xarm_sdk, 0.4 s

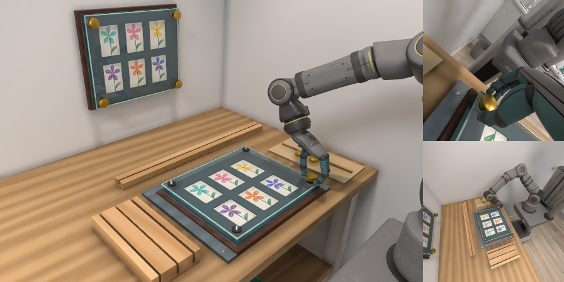R 366 -97 51, 0 0 -100, -99 11 0, 28, tips 12 19 105, 20 60 106, 5 59 105. Base. Camera 12 585 511, 64 -62 -45, -68 -73 2
arm.set_servo_cartesian([365.5, -97.5, 51.3, 179.8, -0.1, -96.5])
arm.set_gripper_position(294)
arm.move_thumb(12.4, 18.9, 104.8)
arm.move_index(20.0, 59.7, 105.5)
arm.move_middle(4.7, 59.1, 104.8)
base.move(0.0, 0.0, 0.0)

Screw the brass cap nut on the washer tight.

arm.set_servo_cartesian([365.4, -97.3, 51.2, 179.8, -0.1, -96.0])
arm.set_gripper_position(221)
arm.move_thumb(12.5, 24.0, 104.8)
arm.move_index(20.0, 55.2, 105.5)
arm.move_middle(5.3, 56.2, 105.4)
base.move(0.0, -0.1, 0.0)
